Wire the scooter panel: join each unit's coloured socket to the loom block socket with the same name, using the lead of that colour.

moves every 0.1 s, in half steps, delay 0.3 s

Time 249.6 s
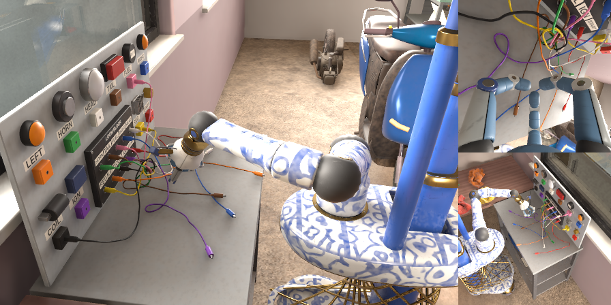C531 R469652489468581549539464585015t500485632i514508633m487507632e554606410

R555488590490568499500
R539498601494568498500
R525504609496568499500
R512512610499566497500
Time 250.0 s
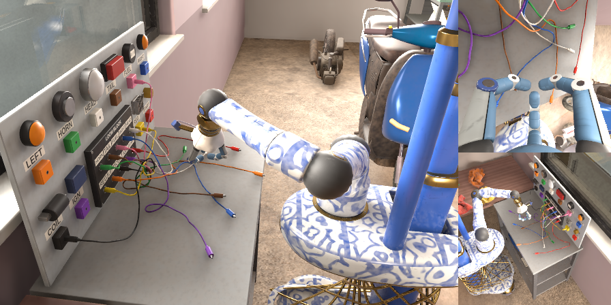C531 R487648501490587548575475562015t500485632i514508633m487507632e550606412

R502522609503564499500e391534591
R492530605507564498500e398550597
R485538603510562497500e407556607
R474554597510550497500
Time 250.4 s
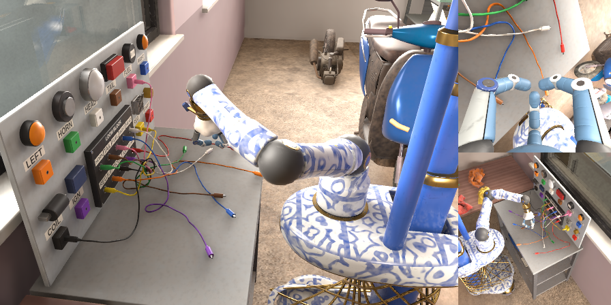C531 R492650526517588544596475514015t500485632i514508633m487507632e524609431

R465564587509538499500
R459566562506520500500
R459560532504506501500
R466544513
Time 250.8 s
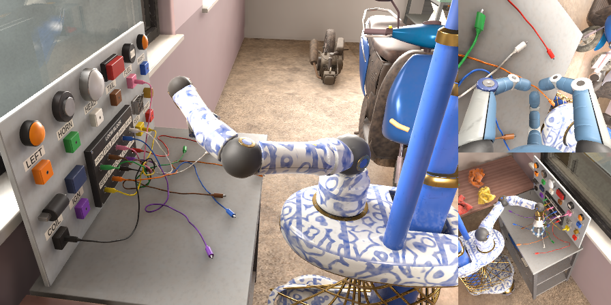C531 R487661547536585538593472474015t500485632i514508633m487507632e507621454

R477528505
R489512500
R496504499499498502500
hold
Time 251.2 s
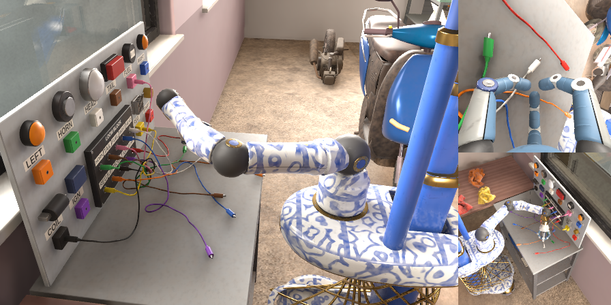C531 R481671551537584539592473471015t500485632i514508633m487507632e504626461

hold
R500498500
hold
hold
hold
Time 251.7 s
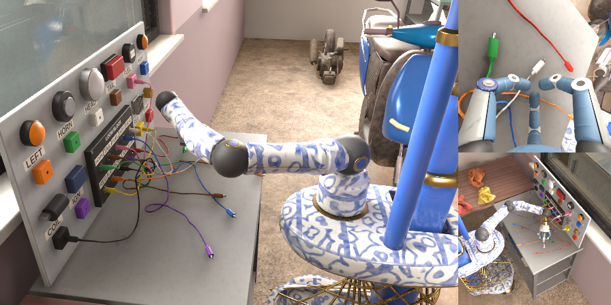C531 R480671551536585539592473472015t500485632i514508633m487507632e504626461

R509514512
R520532522e496522505
R521540524
R517540519
R511536510
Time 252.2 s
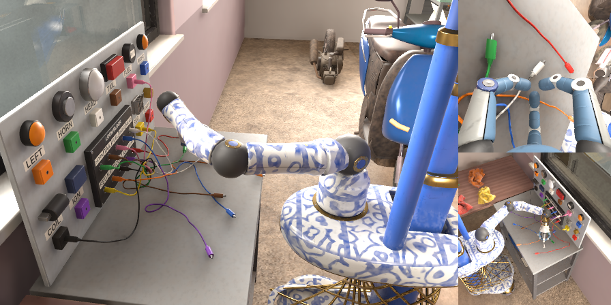C531 R481673553536585539592473472015t500485632i514508633m487507632e504627461

R505528504t500502500i497498499m502499500
R500520500t500500501i500499500m504498500
R500522500i500500501
R500524500i501500501m503497501
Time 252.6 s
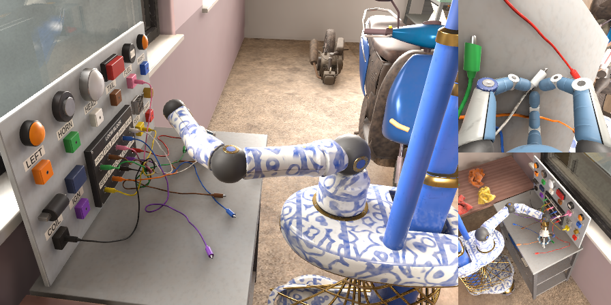C531 R484681556536585539592473472015t500485632i514509632m487507632e503631462

Rt500499501m503497500
R502524501i501500501m503496500
Ri502500501m503496500
Rt500499501m499499500
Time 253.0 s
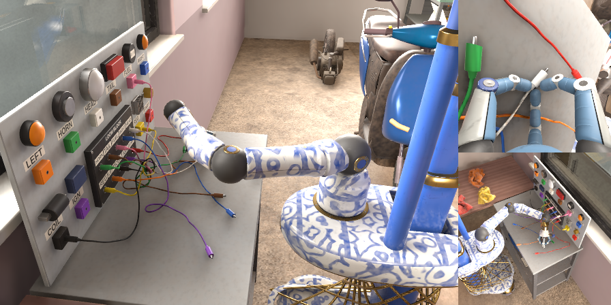C531 R484681556535585539592475471012t500486631i515510631m493506632e503631462

R503520499t500502500i497497500m502497497
R503514499m502497497
R503506499t500502500i497497500
R503496499
